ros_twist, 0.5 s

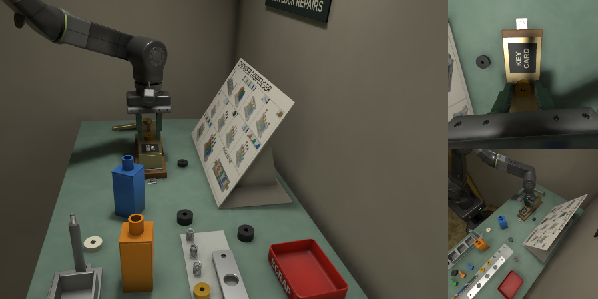R 593 282 84, -1 0 -100, -100 -6 1, 37. Camera 551 -613 498, 25 86 -45, 97 -24 8

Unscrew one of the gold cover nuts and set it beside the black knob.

twist: {linear: {x: 0.001, y: 0.001, z: 0.000}, angular: {x: 0.00, y: -0.01, z: -0.83}}
gripper: {position: 0.000}
